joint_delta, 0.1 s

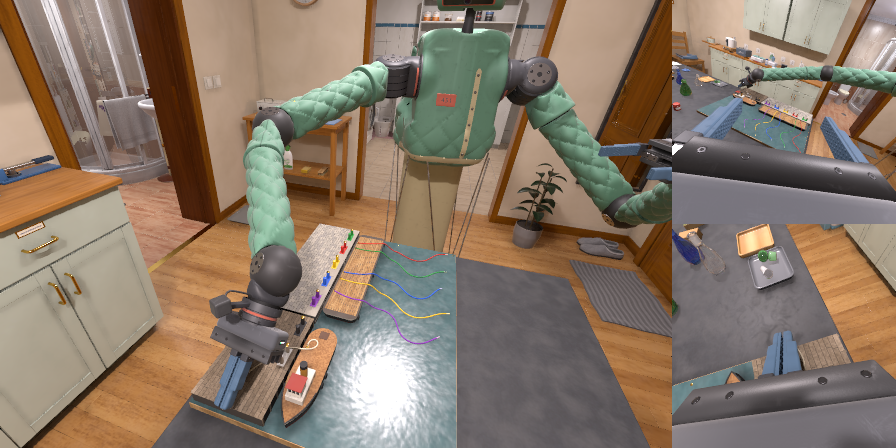R joints 75 40 -90 62 -137 44 61, 1113 -458 868, 70 -21 -68, -29 -96 0, 2. L joints 27 39 -7 114 115 -67 138, 712 221 1165, 15 -99 -7, -99 -15 3, 110. Torso joints 700. Camera 1370 -259 1348, -86 -12 -50, -15 99 2

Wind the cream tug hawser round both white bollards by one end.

R510514483552502495497501 L501500500500500500501500
